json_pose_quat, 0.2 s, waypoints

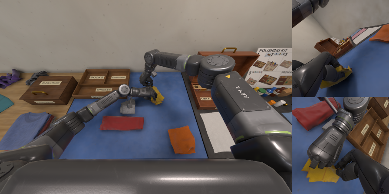R 534 -27 96, 4 -43 -90, -9 90 -43, 0, tips 14 35 124, 24 47 125, 5 49 126, -13 47 122, -28 49 109. L 447 -56 58, 10 -51 -86, -11 85 -52, 1, tips 14 -36 126, 19 -52 126, 4 -52 126, -13 -49 122, -28 -50 109. Base. Head 0 54. Camera 68 1 624, 58 0 -82, 0 -100 0
{"right": {"position": [0.534, -0.027, 0.096], "rotation": [0.012, -0.050, 0.974, -0.220], "gripper": 0.000, "thumb": [0.014, 0.035, 0.124], "index": [0.024, 0.047, 0.125], "middle": [0.005, 0.049, 0.126], "ring": [-0.013, 0.047, 0.122], "little": [-0.028, 0.049, 0.109]}, "left": {"position": [0.447, -0.056, 0.058], "rotation": [0.032, -0.065, 0.961, -0.267], "gripper": 0.001, "thumb": [0.014, -0.036, 0.126], "index": [0.019, -0.052, 0.126], "middle": [0.004, -0.052, 0.126], "ring": [-0.013, -0.049, 0.122], "little": [-0.028, -0.050, 0.109]}, "base": [0.000, 0.000, 0.000], "head": [0.000, 0.951]}

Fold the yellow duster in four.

{"right": {"position": [0.534, -0.016, 0.085], "rotation": [0.011, -0.051, 0.973, -0.225], "thumb": [0.017, 0.056, 0.116], "index": [0.020, 0.036, 0.120], "middle": [0.005, 0.043, 0.123], "little": [-0.028, 0.050, 0.109]}, "left": {"position": [0.447, -0.044, 0.047], "rotation": [0.033, -0.065, 0.959, -0.273], "gripper": 0.000, "thumb": [0.017, -0.063, 0.116], "index": [0.019, -0.037, 0.120], "middle": [0.005, -0.046, 0.123], "ring": [-0.012, -0.047, 0.121], "little": [-0.028, -0.050, 0.110]}}
